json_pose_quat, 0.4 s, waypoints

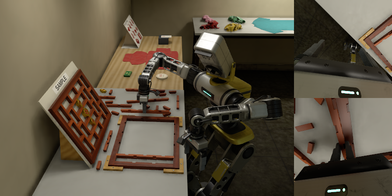R 356 -296 58, 0 0 -100, 49 87 0, 16. L 412 351 179, 0 0 -100, 0 -100 0, 110. Base. Camera 1000 1195 1028, -36 -80 -48, -91 42 -2
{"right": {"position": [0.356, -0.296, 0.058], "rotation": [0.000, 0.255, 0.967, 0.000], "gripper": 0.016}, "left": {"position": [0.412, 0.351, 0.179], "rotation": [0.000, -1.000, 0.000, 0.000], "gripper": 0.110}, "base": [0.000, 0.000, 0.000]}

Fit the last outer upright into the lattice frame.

{"right": {"position": [0.364, -0.219, 0.058], "rotation": [-0.001, 0.254, 0.967, 0.002], "gripper": 0.000}}
